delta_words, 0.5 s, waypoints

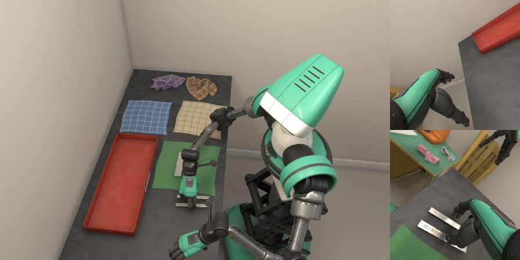R -13 1343 805, 0 100 0, -6 0 -100, 47, tips 15 16 125, 24 78 126, 7 78 125, -10 41 66, -22 39 59. L -24 1196 509, 0 100 0, 99 0 15, 96, tips 15 12 123, 21 -106 124, 4 -106 125, -13 -107 122, -28 -104 102. Base. Camera 2229, 0 74 68, 100 0 0

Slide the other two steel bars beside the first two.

R right 1 away 6 open 17t500492500i500508500m500508500r500500499l500500499 B500500500
